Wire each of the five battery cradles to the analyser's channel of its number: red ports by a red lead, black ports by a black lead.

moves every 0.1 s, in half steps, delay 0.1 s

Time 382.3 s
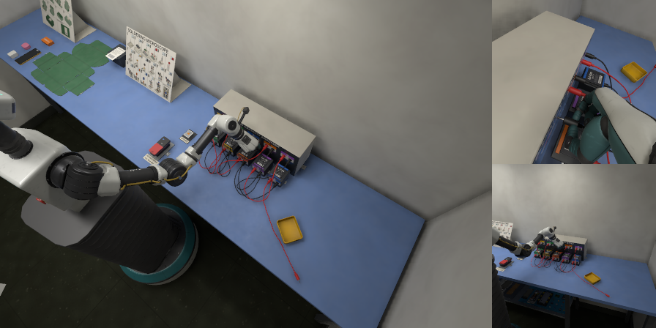C561 R501772429509592538578517440001t517535606i518557608m506545563r490543555l478542550e416738373

R498496500
hold
hold
R496494501505500497500
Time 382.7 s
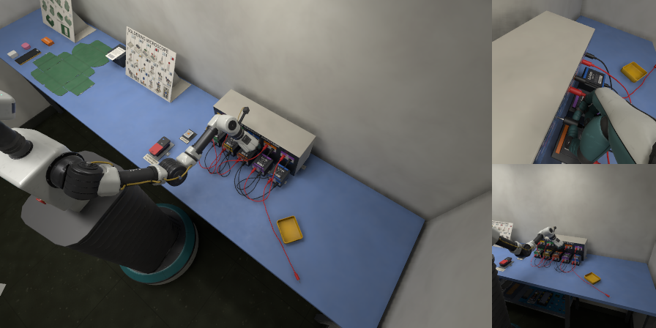C561 R501772429509592538578517440001t517535606i518557608m506545563r490543555l478542550e416738374

R493492505507502493500t502510495i502490495r500500501l500500501
R497494506507502495500t502511495i502490494
R501494508t502512494i503488493
R503494509t502514492i503486491
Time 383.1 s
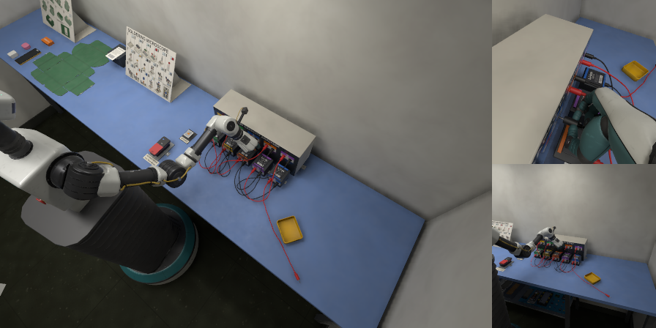C561 R500772430512591541578517439001t518535606i518557608m506545563r490543556l478542551e415739372

R502494513t503516491i504484490
R504494513t503518489i504482487
R504494513t503520488i505480486
R505492515t503522486i505478484
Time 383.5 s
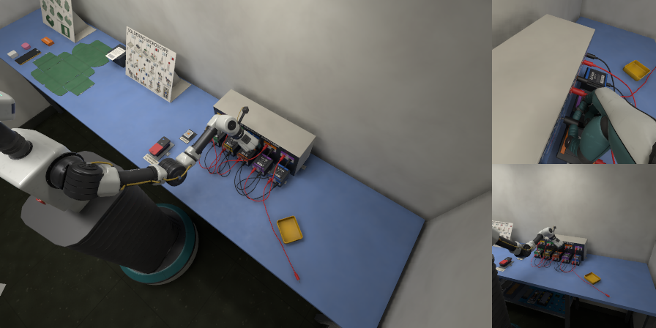C561 R501772431511591541577518439000t518536605i518557608m506545563r490543556l478542551e416738374

R505492517t504522486
R507492519
R506490521i505478483
R506490521
